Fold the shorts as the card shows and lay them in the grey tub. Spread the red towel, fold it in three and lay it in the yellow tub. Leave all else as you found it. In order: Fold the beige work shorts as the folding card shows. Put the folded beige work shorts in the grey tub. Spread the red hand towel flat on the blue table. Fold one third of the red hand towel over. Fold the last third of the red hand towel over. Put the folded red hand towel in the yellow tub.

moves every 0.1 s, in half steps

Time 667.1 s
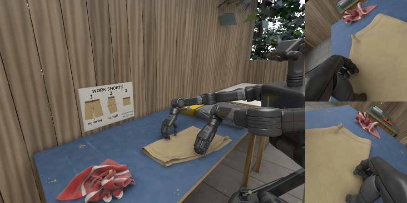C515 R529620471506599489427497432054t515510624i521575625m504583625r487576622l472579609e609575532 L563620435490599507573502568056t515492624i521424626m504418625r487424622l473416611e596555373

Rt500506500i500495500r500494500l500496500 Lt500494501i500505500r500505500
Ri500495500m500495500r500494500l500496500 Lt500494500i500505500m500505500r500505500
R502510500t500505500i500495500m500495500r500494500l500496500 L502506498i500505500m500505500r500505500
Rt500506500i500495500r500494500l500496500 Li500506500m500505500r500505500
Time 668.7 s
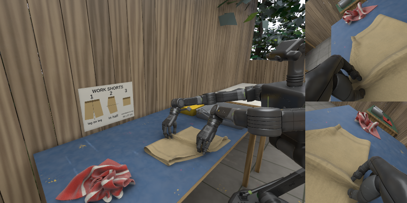C515 R528620471507599489427498432025t515522625i521554626m504570625r487549622l472554610e609575532 L563620435490599507573502569024t515481624i521449626m504435625r488449622l472410609e596555373

Ri500493499m500495500 Lt500498500m500505500
Ri500494498m500494499 Li500503499m500505500
Rm500494500 Lm500505500r500502499
Rm500495500 Lm500505500
R504510504t500506500i500499500m500499500r500502500 Lm500505500
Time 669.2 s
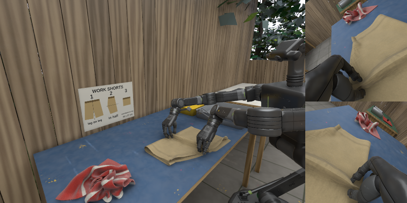C515 R528620471506599489427497432021t515521625i521549625m504566626r487547622l472550610e609575532 L563620435490599507573502569021t515482625i521452625m504440626r487453622l472410609e596555373

Rt501522495i499493497m500496498r500505500l500505500 Lt500488498i499504498m500502499r500499500
Rt503536488i498485493m500492497l500504500 Lt502472494i498512495m500506497l500501500
Rt504544481i497479489m500488496 Lt503460486i498518491m500509495
Lt504461484i497519489m500510495r500501500l500502501
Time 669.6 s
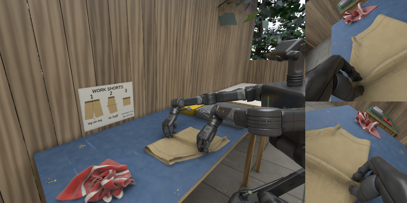C515 R529620471507599489427498432008t516532623i521550626m504560623r487552622l472553610e609575532 L563620435490599507573503569008t516472624i522454624m504445624r487452622l472411609e596555373

Ri497477489m500493498r500499500l500499500 Lt504464484m500508496l500503501
Rt504537483i497476488m500494498r500497500l500497500 Lt504466485i497520489m500506499
R502508500502500500500t503536482m500493498 Ll501501500
Rt504537482m501493498r500497500l501497499 Lt504467485m501506498
